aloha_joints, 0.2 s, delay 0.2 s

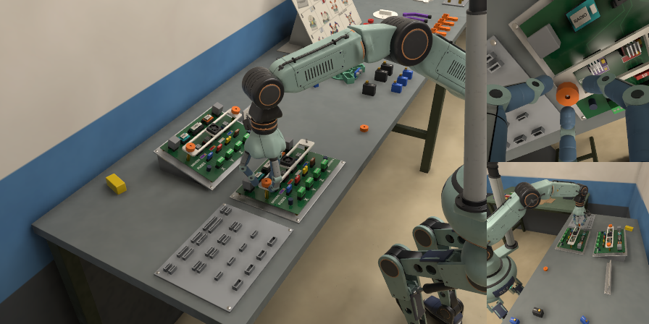R joints -70 44 55 -10 78 -155, 222 595 66, -1 0 -100, -69 -72 0, 36, tips 0 -26 147, 22 13 146, -23 13 147. Torso joints 154. Base. Camera -500 1229 820, 64 -50 -59, -65 -76 -6
[-1.215, 0.763, 0.958, -0.181, 1.353, -2.698, 0.26, 0.000, -0.026, 0.147, 0.022, 0.013, 0.146, -0.023, 0.013, 0.147, 0.154, 0.000, 0.000, 0.000]

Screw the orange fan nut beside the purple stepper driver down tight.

[-1.214, 0.763, 0.956, -0.178, 1.355, -2.738, 0.21, 0.000, -0.020, 0.147, 0.018, 0.011, 0.147, -0.018, 0.010, 0.147, 0.154, 0.000, 0.000, 0.001]
